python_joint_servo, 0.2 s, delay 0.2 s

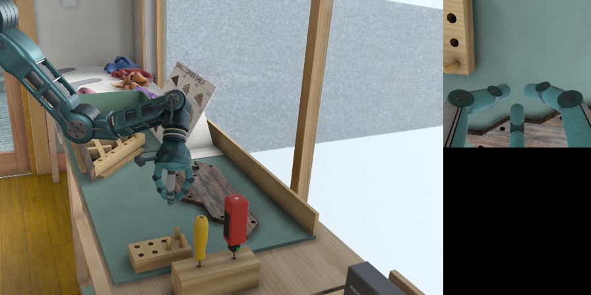R joints 28 32 80 -42 -106 -109, 457 -282 110, -2 2 -100, 42 91 1, 21, tips 0 -19 152, 16 9 152, -17 10 152. Torso joints 728. Base. Camera 99 -1331 725, 39 83 -39, 91 -41 4
arm.servo_j([0.493, 0.565, 1.400, -0.727, -1.851, -1.894])
arm.gripper.move(0.021)
arm.move_thumb(0.000, -0.019, 0.152)
arm.move_index(0.016, 0.009, 0.152)
arm.move_middle(-0.017, 0.010, 0.152)
torso.move(0.728)
base.move(0.000, 0.000, 0.000)

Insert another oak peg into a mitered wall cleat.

arm.servo_j([0.671, 0.744, 1.077, -0.720, -1.816, -1.667])
arm.gripper.move(0.022)
arm.move_index(0.016, 0.010, 0.152)
arm.move_middle(-0.017, 0.009, 0.152)
